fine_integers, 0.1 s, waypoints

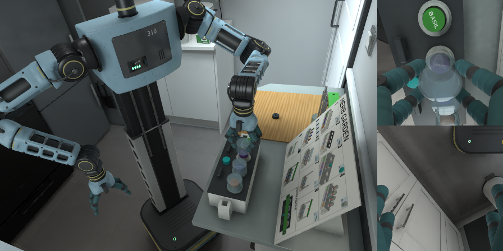R 212 -320 -6, 0 0 -100, 0 100 0, 112, tips 19 -66 131, 19 66 131, -19 66 131, -19 -66 131. L 446 130 147, 0 0 -100, 90 44 0, 31, tips 18 24 131, 19 -23 131, -19 -24 131, -19 24 131. Base. Camera 906 -323 761, -68 38 -62, 57 81 -14
21186,-31966,-558,15,-31397,-29,11170,1858,-6586,13115,1857,6575,13119,-1857,6574,13120,-1857,-6571,13121,44608,12963,14672,-16640,-26626,12,3064,1843,2374,13066,1857,-2309,13060,-1857,-2416,13097,-1857,2356,13077,0,0,0

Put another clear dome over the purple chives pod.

21175,-31913,-536,21,-31409,-24,11170,1858,-6583,13116,1857,6567,13123,-1857,6567,13123,-1857,-6567,13123,44630,12966,12312,-16642,-26576,31,1591,1821,1390,12806,1857,-929,12616,-1857,-823,12633,-1857,868,12623,-17,23,2
